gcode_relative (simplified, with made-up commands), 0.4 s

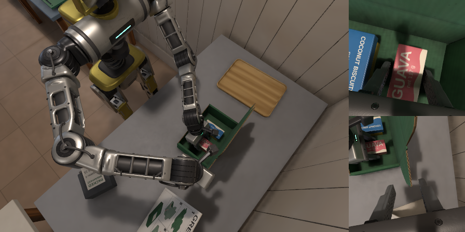R 604 -180 243, 22 31 -93, 97 -1 23, 42. L 540 -42 40, 40 0 -92, -1 -100 0, 58. Base. Camera 578 -301 926, -24 30 -92, 79 62 0

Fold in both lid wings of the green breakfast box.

T2 G91 G1 X-0.1 Y4.1 Z54.4 A0.0 B-0.3 C-1.2 S57.7
